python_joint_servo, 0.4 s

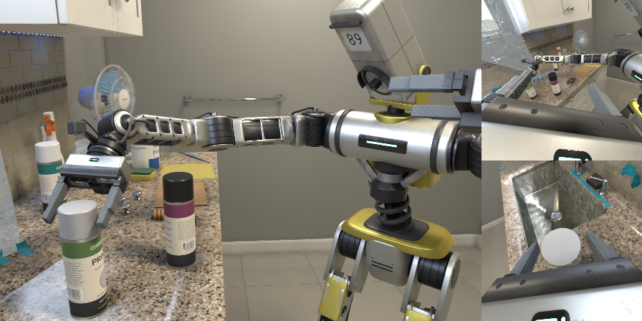R joints 90 29 -68 35 -83 55 -32, 748 -266 185, 70 40 -59, 50 -87 0, 91. L joints 62 39 -7 101 -55 81 -48, 400 149 388, 2 -100 -7, -91 1 -42, 110. Torso joints 400. Camera 1041 359 464, -73 -63 -27, -66 76 0
right.servo_j([1.575, 0.508, -1.189, 0.613, -1.441, 0.952, -0.551])
right.gripper.move(0.091)
left.servo_j([1.078, 0.674, -0.125, 1.765, -0.967, 1.408, -0.839])
left.gripper.move(0.110)
torso.move(0.400)

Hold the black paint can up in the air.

right.servo_j([1.529, 0.791, -1.141, 0.957, -1.380, 1.004, -0.526])
right.gripper.move(0.092)
left.servo_j([1.079, 0.673, -0.126, 1.763, -0.968, 1.409, -0.839])
